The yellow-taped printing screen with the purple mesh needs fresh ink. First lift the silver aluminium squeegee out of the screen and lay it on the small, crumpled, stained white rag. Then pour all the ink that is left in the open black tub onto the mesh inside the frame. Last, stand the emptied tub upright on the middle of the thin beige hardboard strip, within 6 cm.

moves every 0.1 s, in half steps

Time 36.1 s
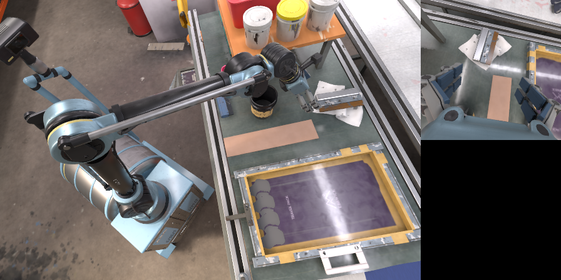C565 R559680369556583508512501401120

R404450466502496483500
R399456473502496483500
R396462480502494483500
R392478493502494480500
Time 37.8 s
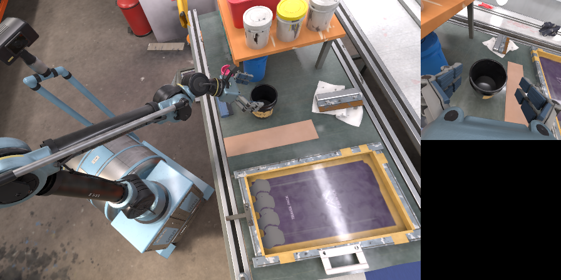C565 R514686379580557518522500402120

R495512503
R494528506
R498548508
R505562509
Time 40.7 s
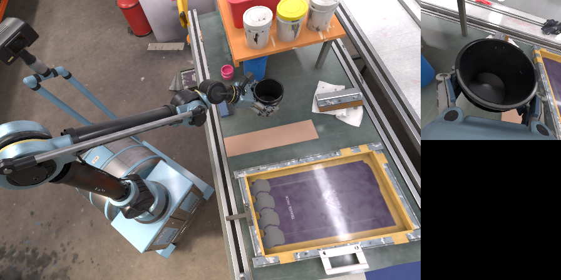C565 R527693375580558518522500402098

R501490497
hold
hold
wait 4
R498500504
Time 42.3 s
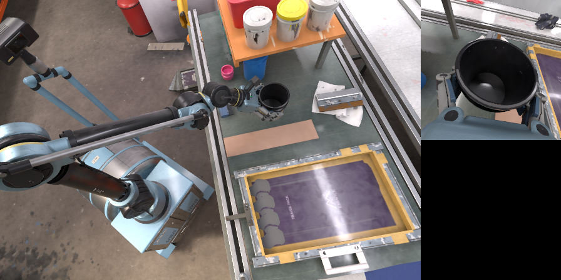C565 R531692367579559514513506401098

R542486420515530510500
R546486416517534509500
R546488416519534510500
R542488418519534510500
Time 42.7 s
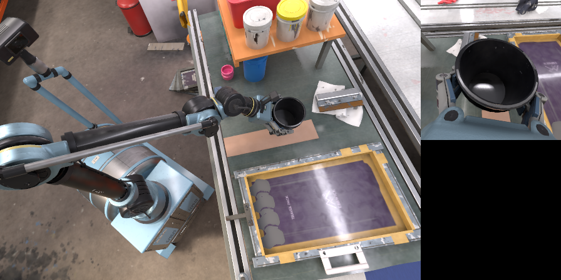C565 R541690349576565505490520402098

R540490421519532510500
R538492427519532510500
R536494430520532511500
R533496434520532511500
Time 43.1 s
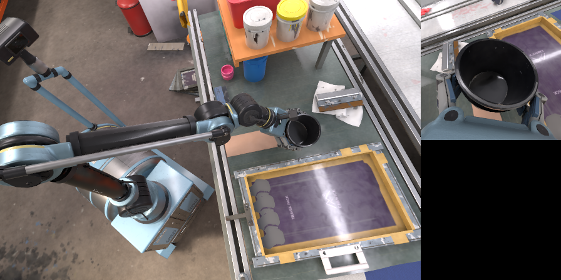C565 R549689334571570498466532412098

R533498437520532511500
R532498440520530511500
R530498443520530511500
R529500446522530510500
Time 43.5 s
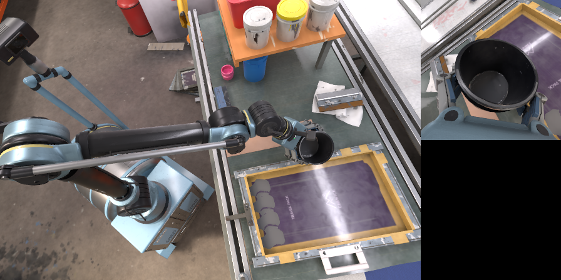C565 R556689322564577495445541427098

R529502446522530510500
R528500444522530510500
R529500446522530510500
R526500450522530510500
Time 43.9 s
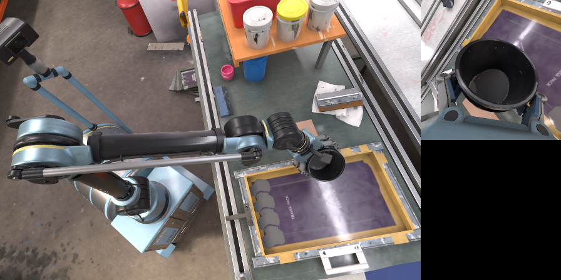C565 R563690310556583495428546449098

R522504459526526508500
R518508471530522503500
R514512485532518500500
R512514493535516496500
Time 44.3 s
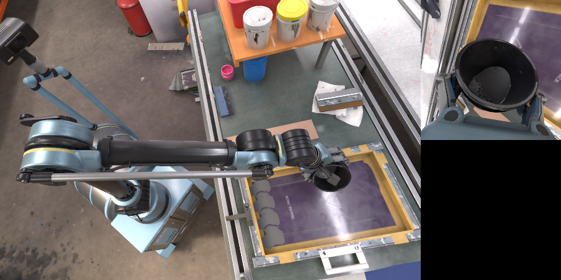C565 R566692305554584504420552469098

R508514498535516496500
R507514496534514494500
R506514494531514494500
R505512493530512492500
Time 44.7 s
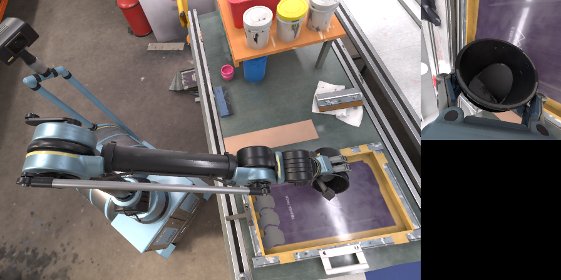C565 R569696304559579519421561494098

R504508491528512493500
R504506491528512493500
R503504489528512493500
R501502490527512491500
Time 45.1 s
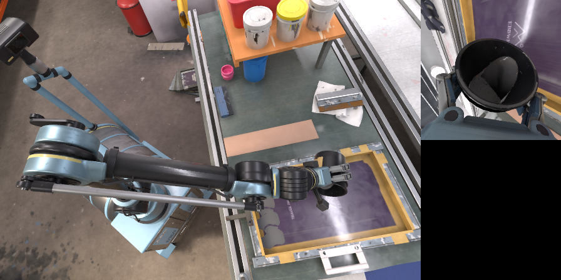C565 R570698301565570530424564514098

R500500488526512489500
R500498488526512489500
R499494487526512489500
R499492487526512489500
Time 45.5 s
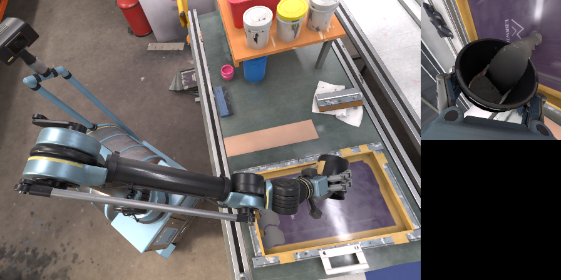C565 R570698299573559536431565533098

R499490487526512489500
R498488485525512488500
R495486484524512486500
R494488485524512486500
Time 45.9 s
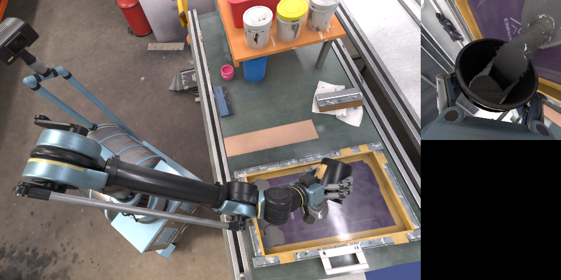C565 R570696295581545539441563551098

R495490487521510488500
R496490489519508489500
R497490490516508491500
R495492491516506491500
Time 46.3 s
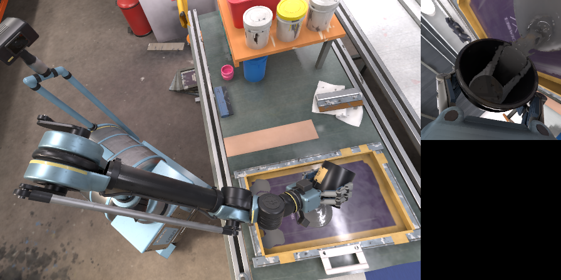C565 R569695293586534539449559562098

R495492491513506490500
R495494491511506491500
R495494496510506494500
R495494496509506495500
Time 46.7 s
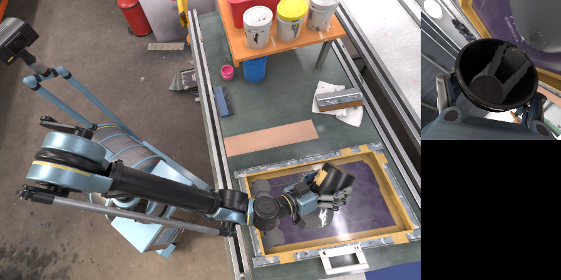C565 R568694291589526538455556569098

R495494496508504493500
R495496496508504493500
R498496497507502496500
R497496499505502497500
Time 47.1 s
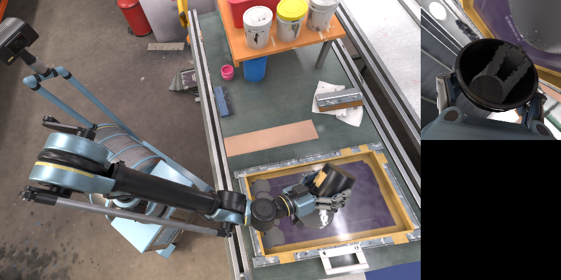C565 R568693290591520537458554573098

R497496499
hold
hold
hold
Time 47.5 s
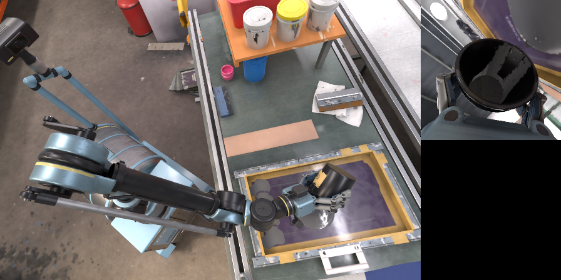C565 R568693290591520536459554574097

hold
hold
hold
R498496501
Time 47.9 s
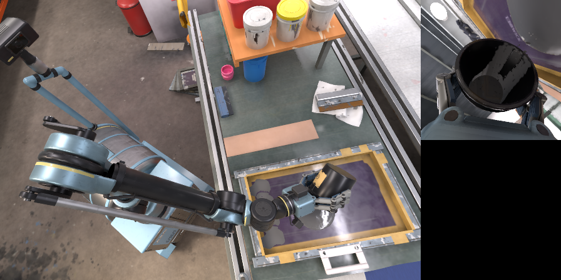C565 R568693290591520536459554574097

hold
hold
hold
hold
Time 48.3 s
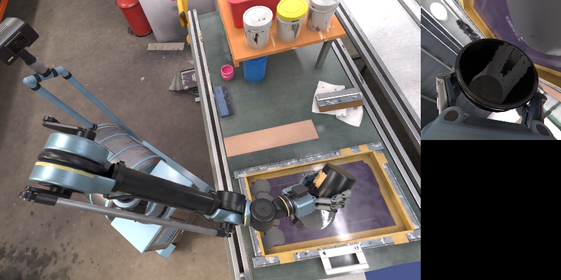C565 R568693290591520536459554574097

R499496503
hold
hold
hold
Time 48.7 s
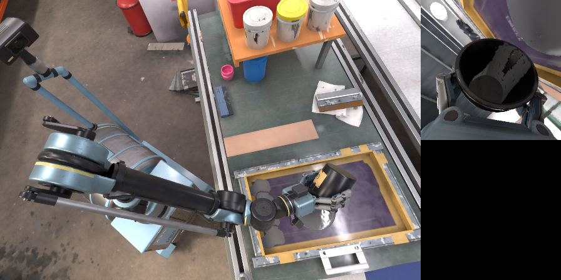C565 R568693290591520536459554574097

hold
hold
hold
hold
